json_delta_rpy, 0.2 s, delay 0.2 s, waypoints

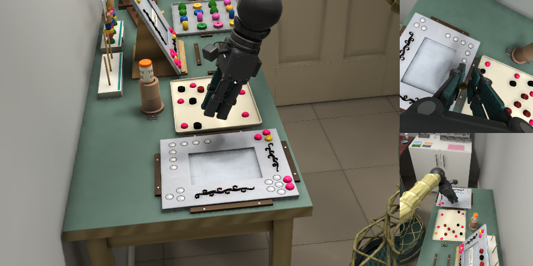R 599 106 906, 38 17 -91, 40 -92 0, 15. Camera 409 1018 1510, 20 -79 -58, -98 -20 -6

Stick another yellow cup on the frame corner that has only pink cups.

{"arm": {"position": {"x": -66.2, "y": 74.8, "z": 1.2}, "rotation": {"roll": -0.2, "pitch": 0.0, "yaw": 3.6}, "grip": 0.12}}
